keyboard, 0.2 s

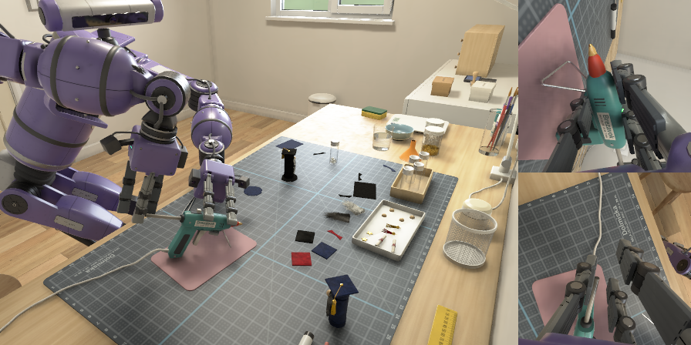R -250 397 599, -36 93 -7, -34 -7 94, 20. L -103 465 650, 14 21 -97, 43 -90 -13, 29. Camera 536, -1 47 88, 100 2 0

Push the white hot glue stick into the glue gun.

R> a1 f1 w6 L> x16
